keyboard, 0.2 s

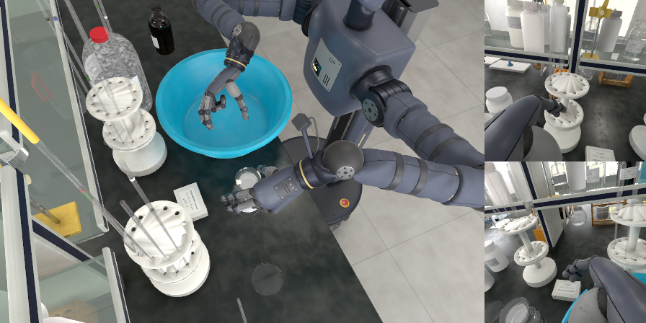R -38 731 549, 24 69 -69, -95 1 -31, 82, tips 15 -2 124, 23 95 125, 6 95 125, -10 40 66, -21 39 59. L 8 673 330, -52 75 42, 67 6 74, 96, tips 15 10 124, 23 -103 125, 6 -104 125, -10 -40 66, -21 -39 60. Camera 997, 0 87 50, 100 0 0

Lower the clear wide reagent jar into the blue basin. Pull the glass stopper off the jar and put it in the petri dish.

R> d12 f17 s22 e1 x1 L> f22 w10 e7 l1
